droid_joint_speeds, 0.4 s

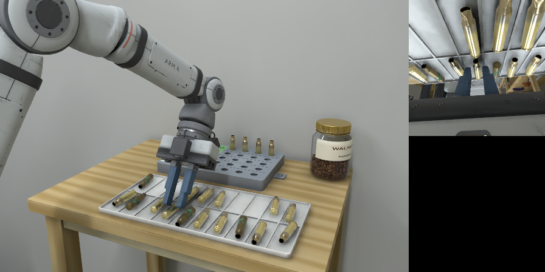R joints -21 24 97 -9 94 -13, 455 116 26, -46 -34 -82, 60 -80 0, 19. Torso joints 404. Camera 208 -501 355, 43 86 -29, 89 -45 0

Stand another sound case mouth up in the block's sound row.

[0.00, 0.00, 0.00, 0.00, 0.00, 0.00, 0.92, 0.000]
